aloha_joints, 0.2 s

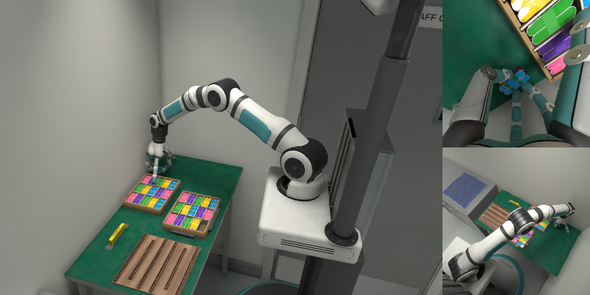R joints 27 64 64 7 52 -27, 681 -289 21, 6 7 -100, 100 -7 5, 28, tips 0 -24 147, 112 -37 129, 10 15 147, -14 20 146, -111 -36 131. Torso joints 684. Base. Camera 144 918 917, 17 -84 -51, -97 -22 4
[0.470, 1.109, 1.113, 0.117, 0.902, -0.470, 0.18, 0.000, -0.024, 0.147, 0.112, -0.037, 0.129, 0.010, 0.015, 0.147, -0.014, 0.020, 0.146, -0.111, -0.036, 0.131, 0.684, 0.000, 0.000, 0.000]

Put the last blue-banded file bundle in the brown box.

[0.469, 1.094, 1.120, 0.116, 0.910, -0.469, 0.16, 0.000, -0.020, 0.146, 0.109, -0.036, 0.132, 0.011, 0.015, 0.146, -0.014, 0.019, 0.147, -0.110, -0.036, 0.131, 0.684, 0.000, 0.000, 0.000]
